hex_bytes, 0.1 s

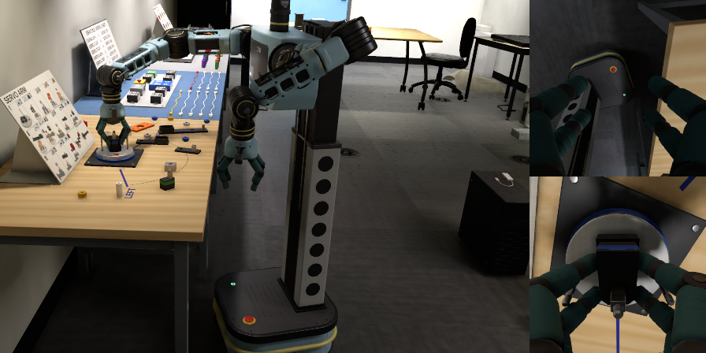R -487 608 1788, 1 100 0, 92 -1 38, 27, tips 18 -22 130, 19 22 130, -19 21 130, -19 -21 130. L -33 538 1302, 1 98 18, -100 0 5, 54, tips 19 35 131, 19 -35 131, -19 -35 131, -19 35 131. Base. Camera 674, 2 37 93, 100 -6 0

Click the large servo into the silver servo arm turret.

800800800800800800B588017E180080081F80080081F8018007E1800800800800800800800837800800800800800800800800800800800800800800800
